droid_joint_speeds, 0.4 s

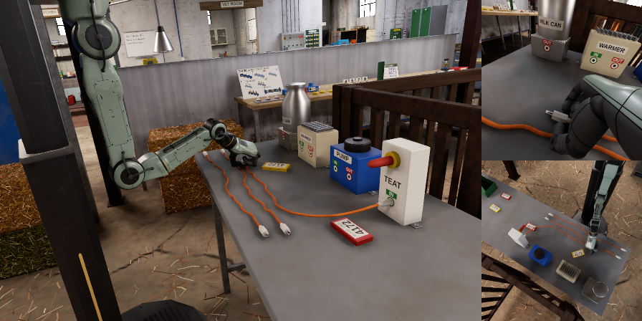R joints 4 -6 115 8 -67 26, 567 35 -1, 15 38 -91, 93 -37 0, 16, tips 23 32 129, 23 81 131, 7 53 90, -13 48 80. Torso joints 680. Base. Camera -130 -1015 482, 51 79 -34, 82 -57 -9

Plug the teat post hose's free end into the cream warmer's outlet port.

[0.00, 0.00, 0.00, 0.00, 0.00, 0.00, 0.92, 0.002, 0.011, 0.000, 0.003, -0.012, 0.000, 0.000, 0.000, 0.000, 0.000, 0.000, 0.000, 0.000, 0.000, 0.000, 0.000]
